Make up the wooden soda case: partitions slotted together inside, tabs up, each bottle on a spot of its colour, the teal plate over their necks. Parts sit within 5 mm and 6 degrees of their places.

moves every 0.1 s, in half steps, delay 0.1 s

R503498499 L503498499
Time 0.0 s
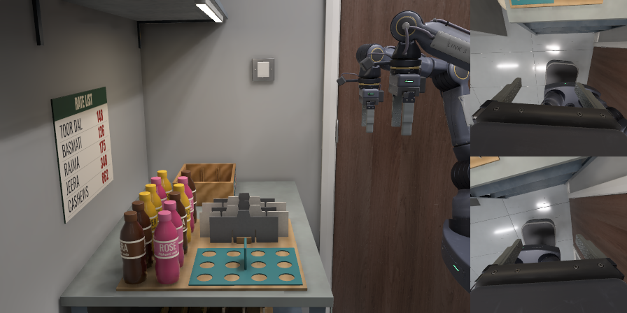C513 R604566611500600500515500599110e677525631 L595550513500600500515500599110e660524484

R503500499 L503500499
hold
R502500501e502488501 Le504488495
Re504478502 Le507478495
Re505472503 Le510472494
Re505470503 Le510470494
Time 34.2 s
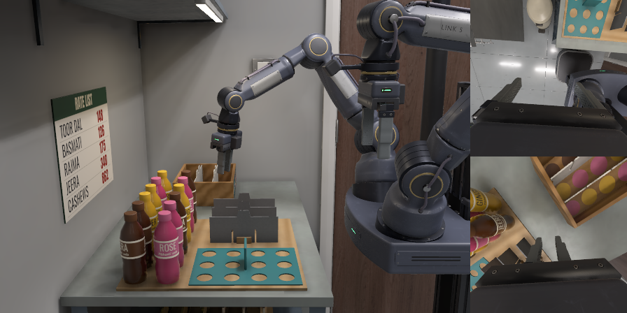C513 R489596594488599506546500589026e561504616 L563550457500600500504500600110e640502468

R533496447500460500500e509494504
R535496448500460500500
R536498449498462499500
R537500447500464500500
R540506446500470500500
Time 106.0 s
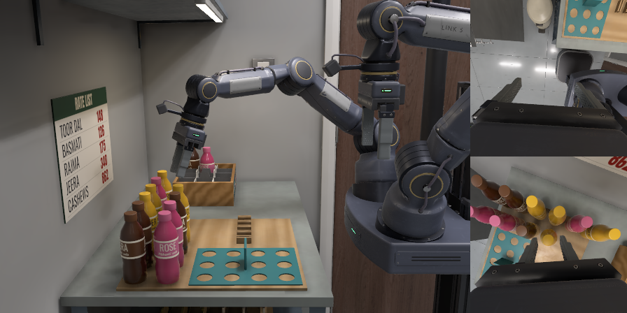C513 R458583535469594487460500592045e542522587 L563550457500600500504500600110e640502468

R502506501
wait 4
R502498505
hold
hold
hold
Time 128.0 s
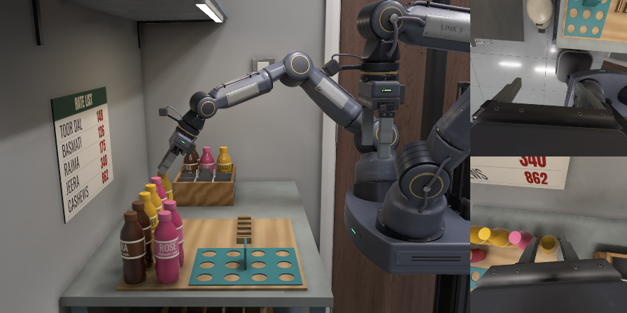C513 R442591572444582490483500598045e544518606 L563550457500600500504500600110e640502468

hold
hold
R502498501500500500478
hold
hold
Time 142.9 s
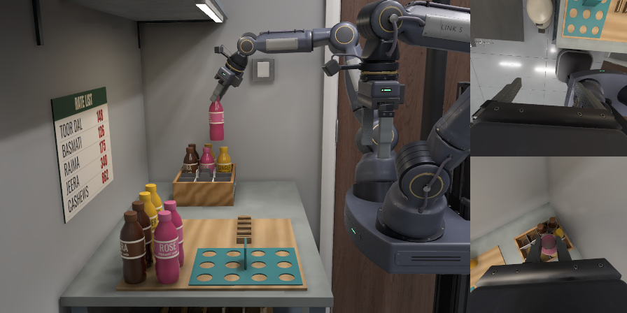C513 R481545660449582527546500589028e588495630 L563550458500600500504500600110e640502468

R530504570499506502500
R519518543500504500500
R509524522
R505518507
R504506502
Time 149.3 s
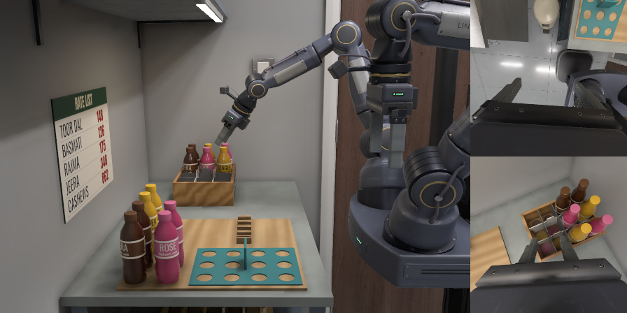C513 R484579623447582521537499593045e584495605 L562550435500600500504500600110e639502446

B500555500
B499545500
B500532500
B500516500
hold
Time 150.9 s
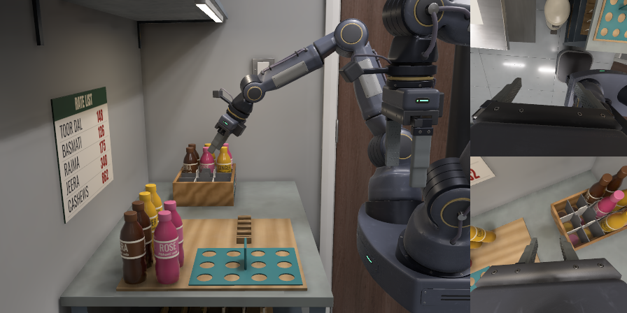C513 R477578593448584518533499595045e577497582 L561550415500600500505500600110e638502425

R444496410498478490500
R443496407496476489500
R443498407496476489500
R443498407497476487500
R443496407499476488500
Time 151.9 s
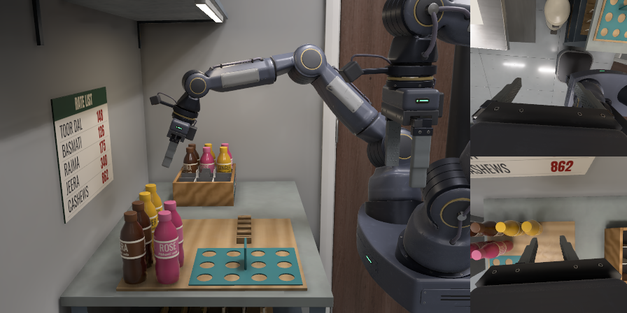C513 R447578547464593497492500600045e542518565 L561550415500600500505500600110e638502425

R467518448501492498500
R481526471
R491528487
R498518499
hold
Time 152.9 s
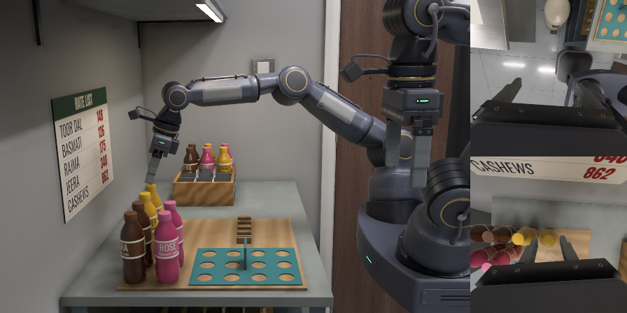C513 R440588537466594496487500599045e536527559 L561550415500600500505500600110e638502425

R502534501
R502520501
hold
hold
R502498501500500500479
hold
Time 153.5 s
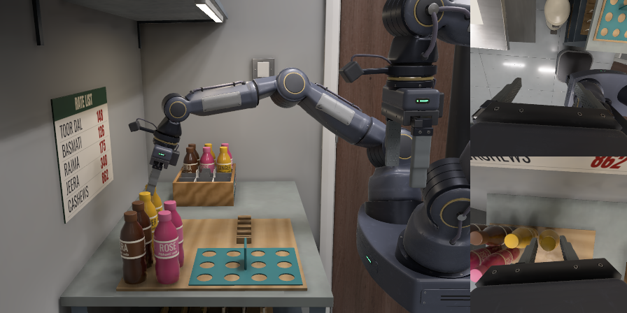C513 R440593537467594495487500599045e535528560 L561550415500600500505500600110e638502425

hold
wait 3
R503498504500500500494
hold
hold
hold
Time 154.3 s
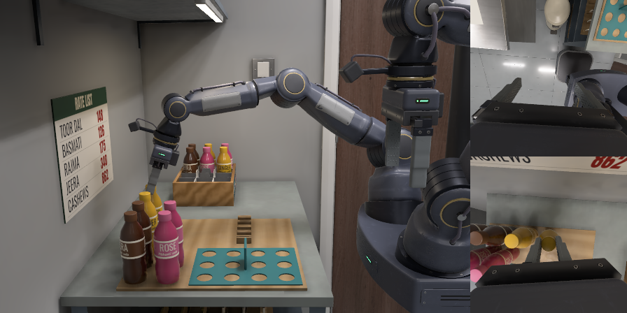C513 R440593537467594495487501599028e535528560 L561550415500600500505500600110e638502425

R503478504500500500490
R505456507
R510442521
R519446538499502502500
R531458569499508502500
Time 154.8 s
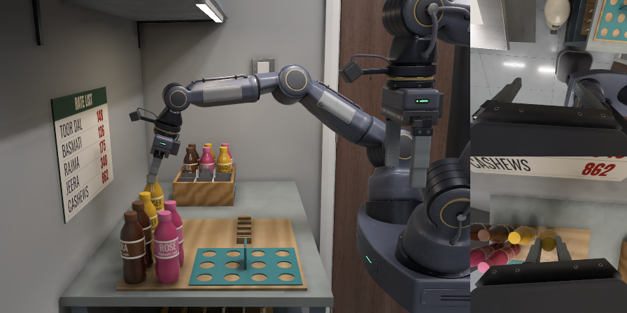C513 R442584541467594495487501599028e538524562 L561550415500600500505500600110e638502425

R541466594500514500500
R547472608500520500500
R549472613500524500500
R549476609500526500500
R549474613503526499500
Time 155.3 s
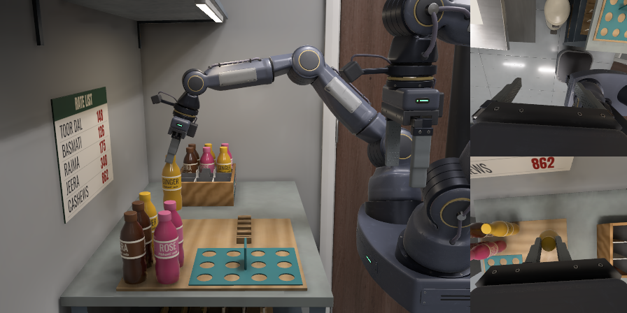C513 R453577567466594501505501600028e550511575 L561550415500600500505500600110e638502425

R548474611500526500500
R548474611500526500500
R550474611500526500500
R548474611501526498500
R550474611500526500500
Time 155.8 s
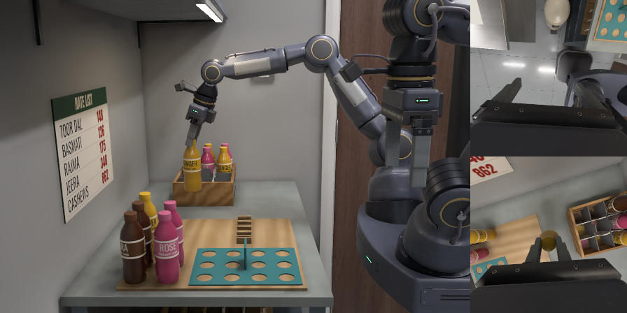C513 R465571595467594509528500596028e562505584 L561550415500600500505500600110e638502425

R549474613500526500500
R550474611500526500500
R548474611500526500500
R549474609502524501500
R546474605502522501500
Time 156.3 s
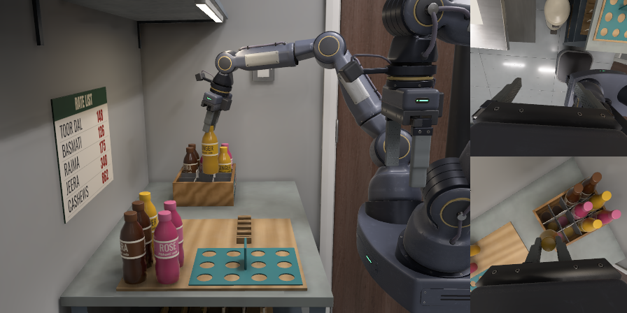C513 R477565623470594516549501587028e569503591 L561550415500600500505500600110e638502425

R541486594500516500500
R533500574500508500500
R522516546
R513524524
R507518508
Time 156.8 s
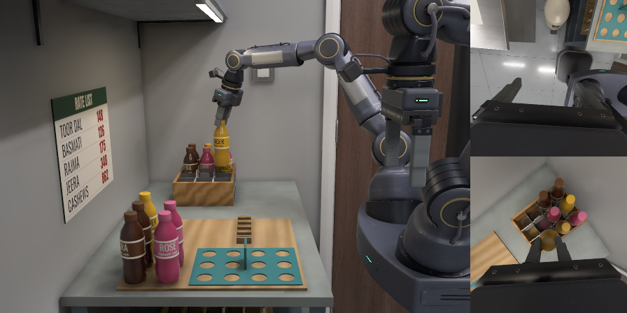C513 R484567640471594518555500584028e571504595 L561550415500600500505500600110e638502425

R505506503500502500500
hold
hold
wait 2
R502496496
hold
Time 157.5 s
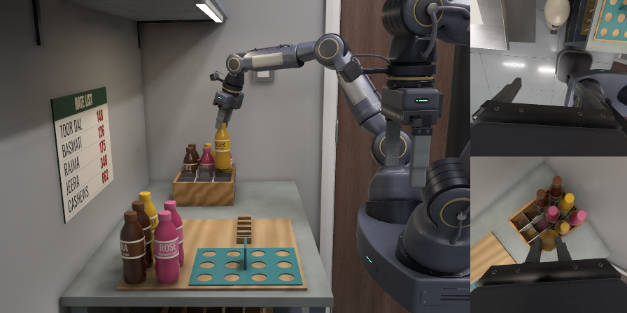C513 R485568640472594518556500583028e571505595 L561550415500600500505500600110e638502425

hold
hold
R504512497
R504528495
R504542497
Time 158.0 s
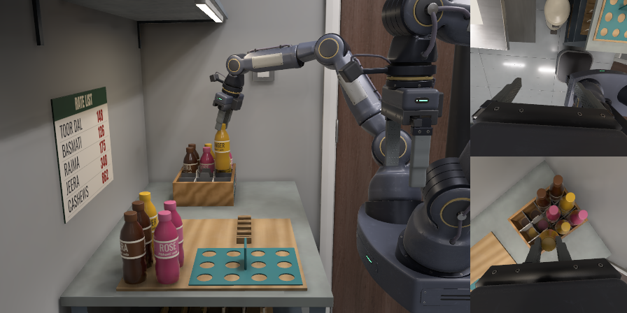C513 R485571640472594518556500583028e571505595 L561550415500600500505500600110e638502425

R503546499
R503556499
R504562497e491512513
R504562497
R503552499
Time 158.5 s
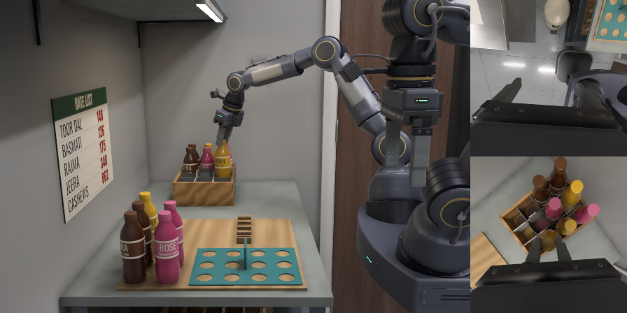C513 R485586640472594519556500583028e569507597 L561550415500600500505500600110e638502425

R503540499
R504528500500498500517
R503510499
R503502499500500500500
hold
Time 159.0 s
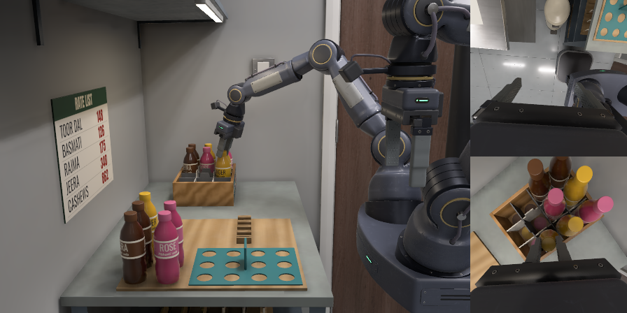C513 R485593640472594518555500583028e568508598 L561550415500600500505500600110e638502425

hold
hold
hold
hold
hold
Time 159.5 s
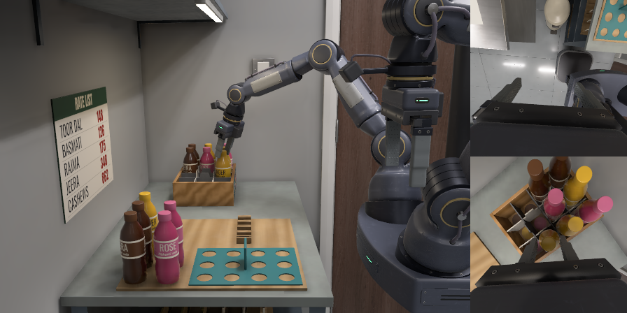C513 R485592640472594518555500583045e568508598 L561550415500600500505500600110e638502425

hold
R501476498
R501452494
R499440479
R496448462
R490466435
R485482412
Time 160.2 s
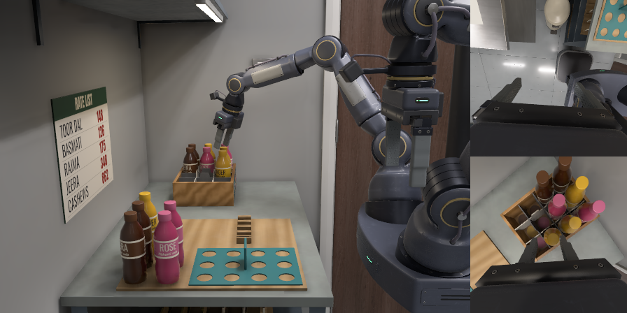C513 R484582634472594518555500583045e570505594 L561550415500600500505500600110e638502425

R484494396
R482496391500496500500
R480494386498490499500
R481494388498482499500
R481496388499476497500
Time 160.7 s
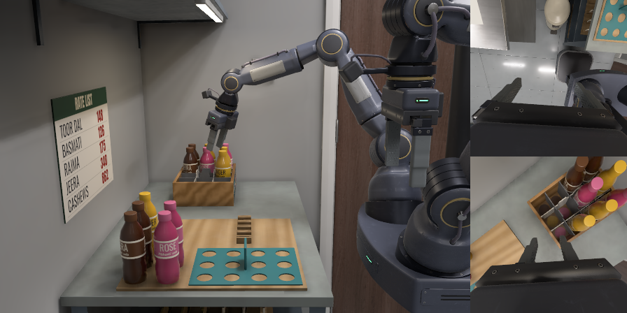C513 R478580607471594517552500586045e569501586 L561550415500600500505500600110e638502425

R481496384499470497500
R481496384499470497500
R482496387499468497500
R482496387499468497500
R482496387499468497500
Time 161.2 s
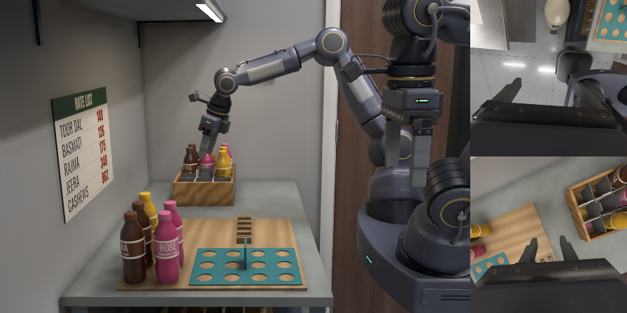C513 R473579578470595509528500596045e565502579 L561550415500600500505500600110e638502425

R481496384499470497500
R480496386498468499500
R481496388498468499500
R481494388499468497500
R481496388499470497500
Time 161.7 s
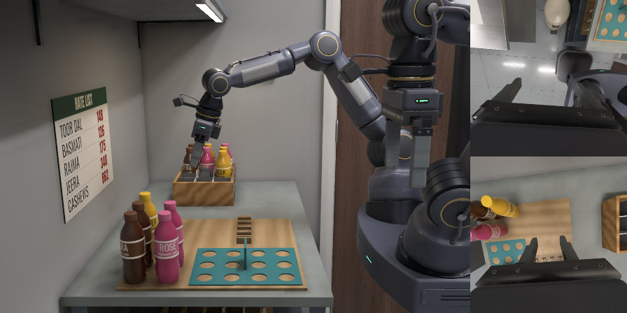C513 R467579549471596500500500600045e556505570 L561550415500600500505500600110e638502425

R481496388499470497500
R482496387499470497500
R483496389501470498500
R482496391501472498500
R482498395500476500500
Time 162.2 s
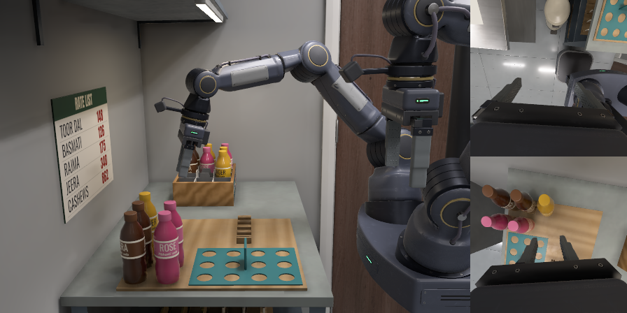C513 R462578520475597493473500596045e546514556 L561550415500600500505500600110e638502425

R484508410500484500500
R490518435
R494526462
R500528482
R502520496
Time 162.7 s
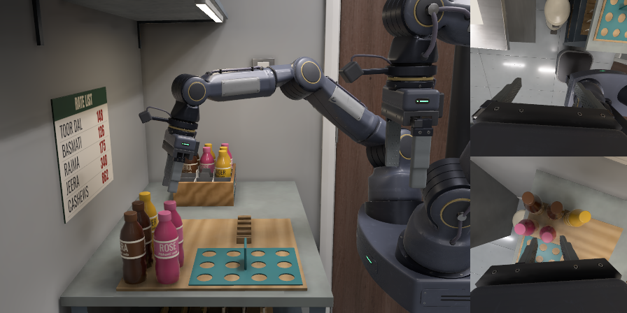C513 R458582501476597491464500593045e540522545 L561550415500600500505500600110e638502425

hold
R501500503
hold
hold
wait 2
R503498504
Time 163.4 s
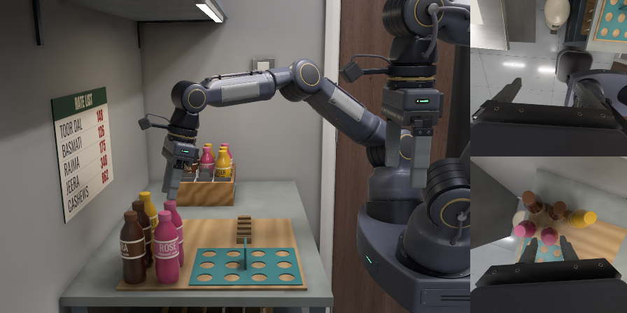C513 R458584501476597491465500593045e540522545 L561550415500600500505500600110e638502425

R504498506
hold
hold
hold
R502516501500498500500
R500534500
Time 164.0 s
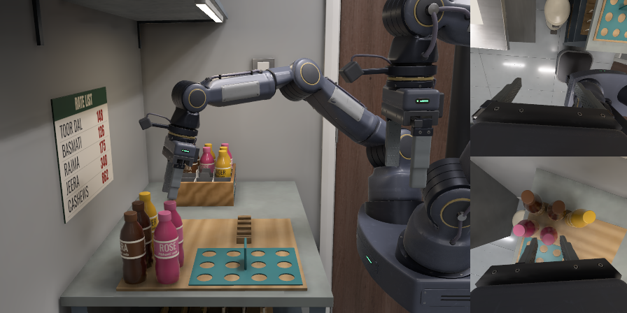C513 R458584501476597491464500593045e540522546 L561550415500600500505500600110e638502425

R499542502
R501536503
R504520502
hold
hold
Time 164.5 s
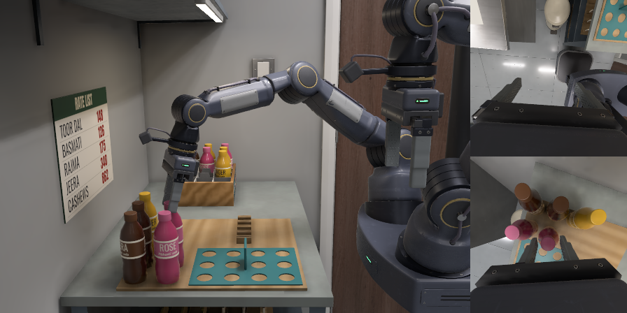C513 R458593501476597491464500593045e539524546 L561550415500600500505500600110e638502425

R502498501498500499479
hold
hold
R503498504
hold
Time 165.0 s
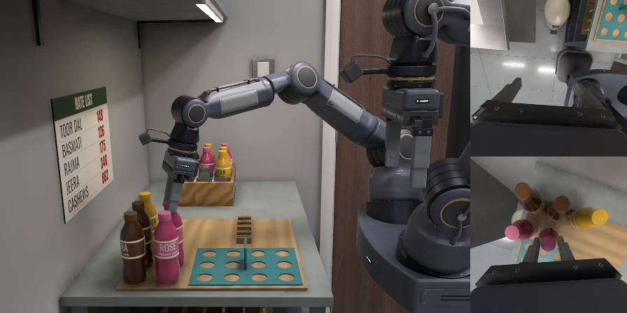C513 R458593501476597490464501593028e539524546 L561550415500600500505500600110e638502425

hold
hold
R502498501500500500494
hold
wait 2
R503476504500500500490
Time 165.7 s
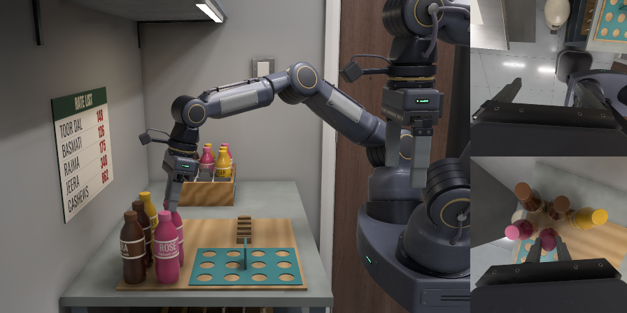C513 R458593501477597490464500593028e539524546 L561550415500600500505500600110e638502425

R505456509
R506444523499500502500
R510448543499502502500
R516456577499508502500e524462556
R521468602500514500500e530458570
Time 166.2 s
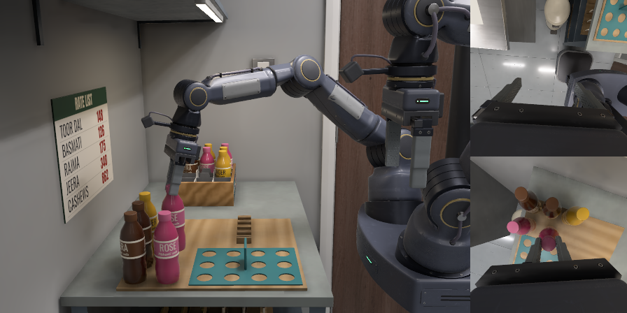C513 R460582509476597491466500594028e543518552 L561550415500600500505500600110e638502425

R525474617500520500500
R526476620500524500500
R527476622500528500500
R527476622500530500500
R527476622501530498500
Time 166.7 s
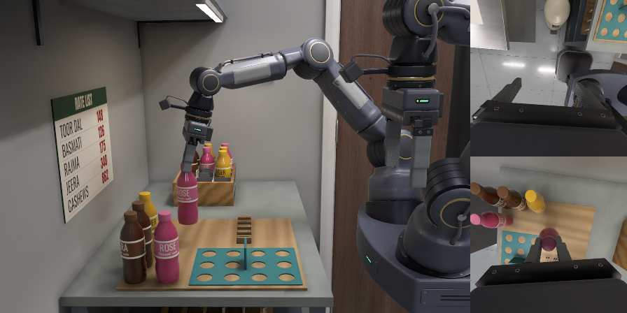C513 R466576539474597496487501599028e554507569 L561550415500600500505500600110e638502425

R526478620501528498500
R527478618500526500500
R527476618502528501500
R526476620502528501500
R525476617500528500500
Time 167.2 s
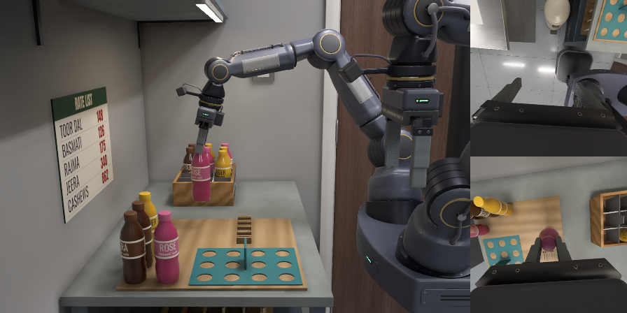C513 R473571570475597503512500599028e564502579 L561550415500600500505500600110e638502425

R526478620500528500500
R527476618500528500500
R527476618500528500500
R526476620500528500500
R525478617500526500500
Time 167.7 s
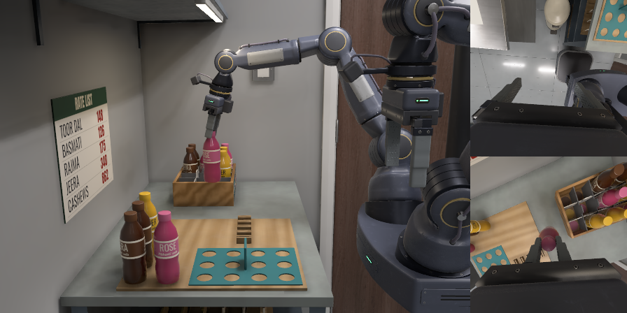C513 R479566600476597508536501593028e570501587 L561550415500600500505500600110e638502425

R525478613502522501500
R522486600502516501500
R518498580
R512516553500504500500
R508526529
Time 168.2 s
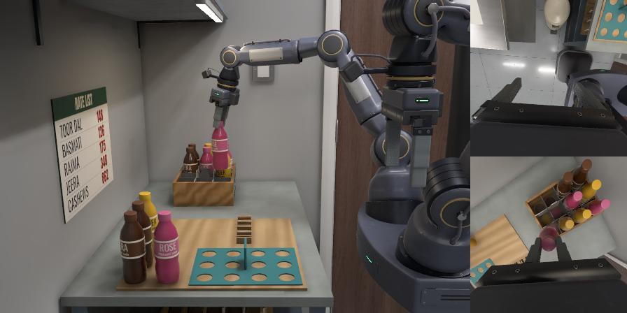C513 R484565623477597512547500588028e571503592 L561550415500600500505500600110e638502425

R506520510
hold
hold
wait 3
R502496496
R503496495
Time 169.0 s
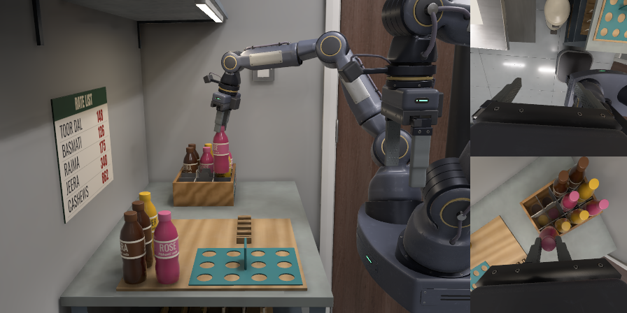C513 R484568625478597512547500588028e571503592 L561550415500600500505500600110e638502425

hold
hold
hold
R503514499
R504528497
R504542497
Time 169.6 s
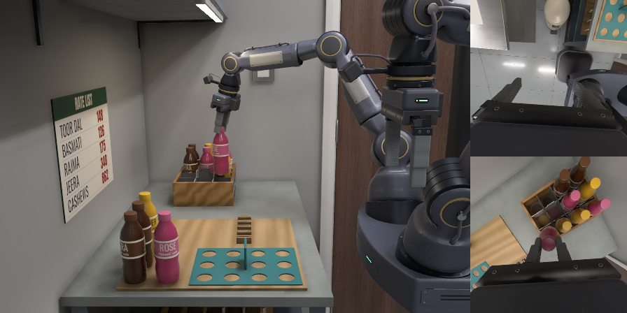C513 R484571624478597512547500588028e571503592 L561550415500600500505500600110e638502425

R504544497
R503556499
R503562499
R504562500
R504552500
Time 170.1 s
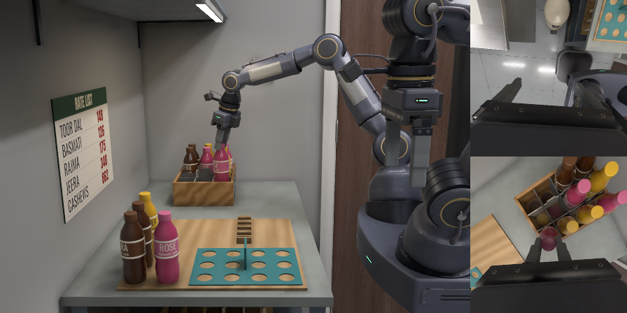C513 R484586624478597512547500588028e568505594 L561550415500600500505500600110e638502425

R503538499
R503528499500500500517
R503514499
hold
hold
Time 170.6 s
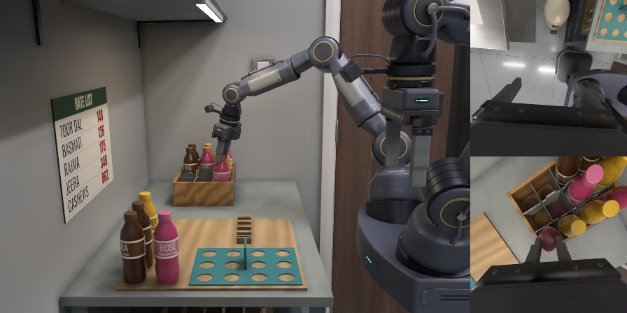C513 R484593624477597512547500588034e567507594 L561550415500600500505500600110e638502425

hold
hold
hold
hold
R501476498
R501452494
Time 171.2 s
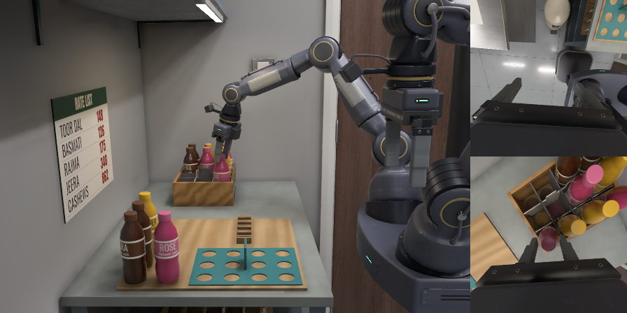C513 R484591624478597512547500588045e567506594 L561550415500600500505500600110e638502425

R499442479
R496450462500496500500
R488466434502492501500
R485482408501486503500
R483494394503480504500
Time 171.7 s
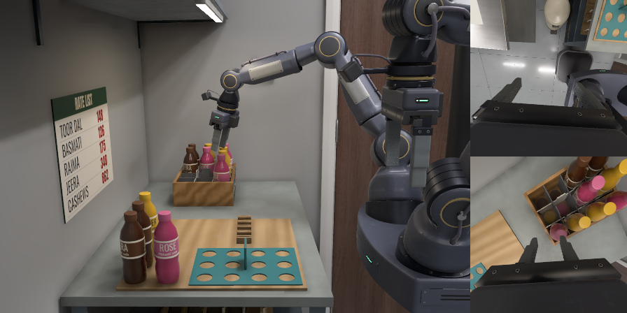C513 R482581611476596511543500590045e569503589 L561550415500600500505500600110e638502425

R482494387502472505500
R480494383502468505500
R481496384502468505500
R482496387502470505500
R481496384499470506500
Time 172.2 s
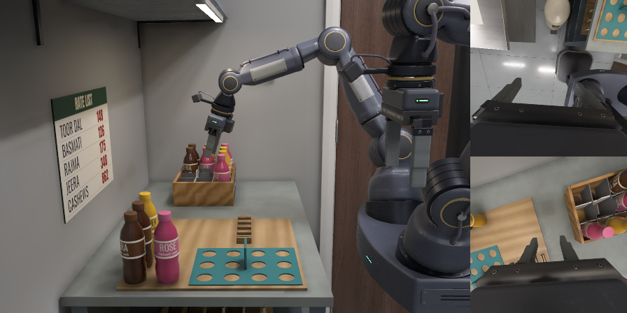C513 R476580582470595506518499598045e569501583 L561550415500600500505500600110e638502425

R480496386499468506500
R480496386499468506500e478506480
R481494384499468506500e475508479
R482494387499470506500
R480494386499468506500
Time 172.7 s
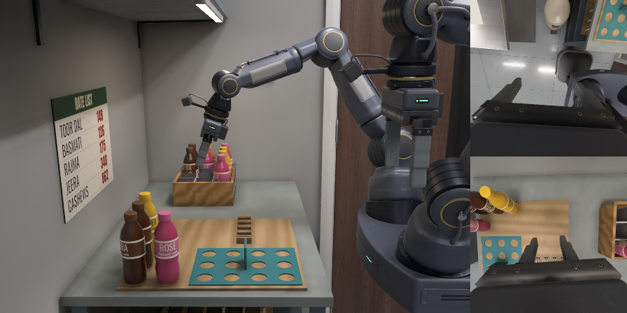C513 R470579552464593497490500600045e563502577 L561550415500600500505500600110e638502425

R480496386499468506500
R481496384497468505500
R482496387497470505500
R482494387497472505500
R481494384497474505500
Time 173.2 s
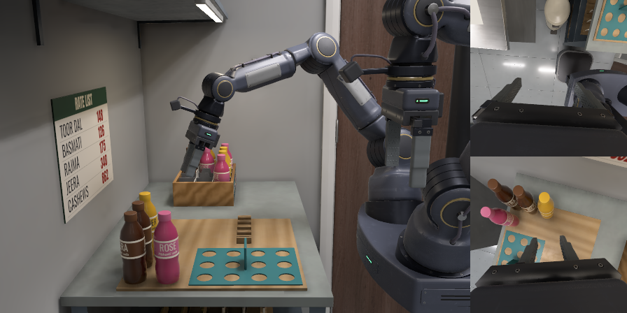C513 R465578522463592485463500593045e554507567 L561550415500600500505500600110e638502425

R482496391498482504500
R483496389498490504500
R483496389
R483498394499498502500
R483506412
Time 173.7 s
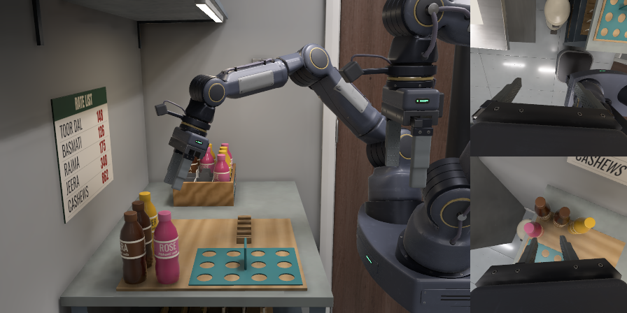C513 R460578493463591481455500589045e545515549 L561550415500600500505500600110e638502425

R488516434
R494526462
R498530481
R500520496
R502506501
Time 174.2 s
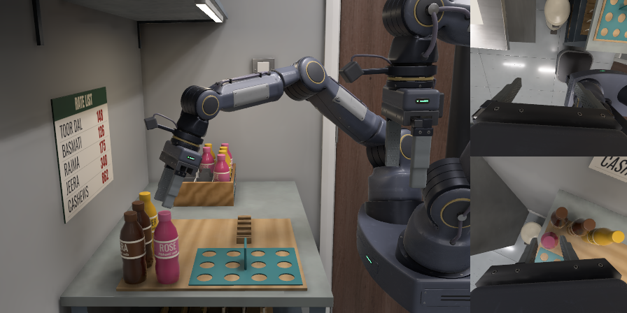C513 R457584483462591481455500589045e542521541 L561550415500600500505500600110e638502425

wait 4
R503498504
R502498505
hold
hold
hold
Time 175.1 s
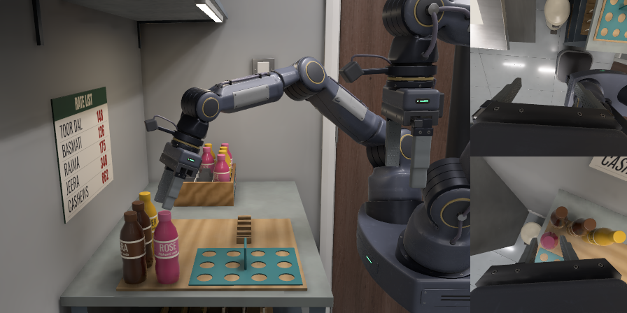C513 R457584483462591481455500589045e542521541 L561550415500600500505500600110e638502425

R504516502
R504534502
R501544503
R501536503
R503520504
R504506502
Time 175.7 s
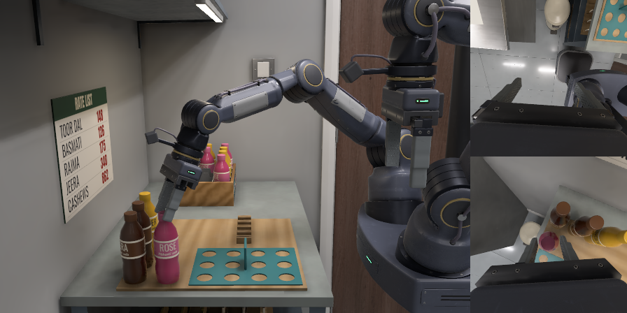C513 R457592484462591481455500589045e541523541 L561550415500600500505500600110e638502425

R502498501
R502498501500500500479
hold
hold
hold
hold
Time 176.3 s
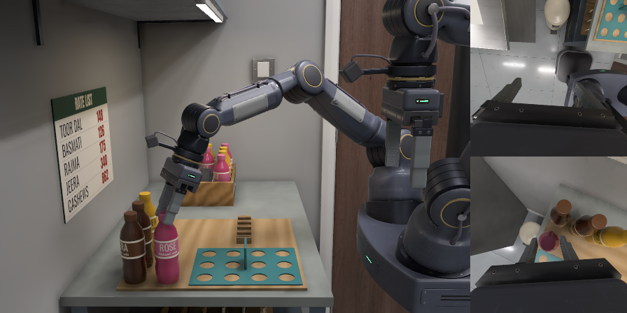C513 R457593483462591481455500589034e541523541 L561550415500600500505500600110e638502425

hold
hold
R504498502500500500495
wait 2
R502478505498500499490
R502458510
R503442521
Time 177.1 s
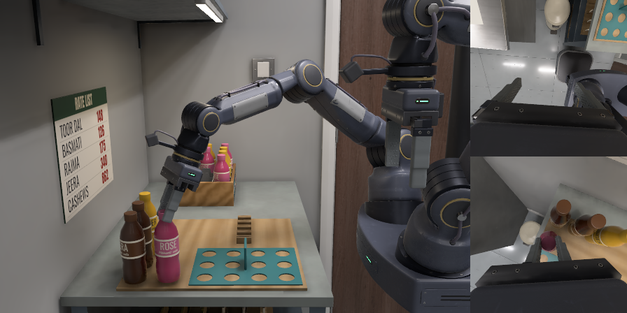C513 R457589484463591481455501589028e541522542 L561550415500600500505500600110e638502425

R506446538
R506454570
R508466597
R509472614
R511474614500502500500e524472579
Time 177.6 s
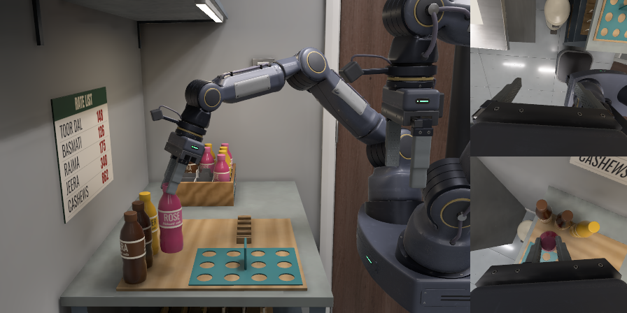C513 R459579503463591480455501589028e546513555 L561550415500600500505500600110e638502425

R510474616502508501500e528474574
R511474619502514501500e533474565
R511472619500520500500e536472553
R509474618500526500500
R509474618500530500500
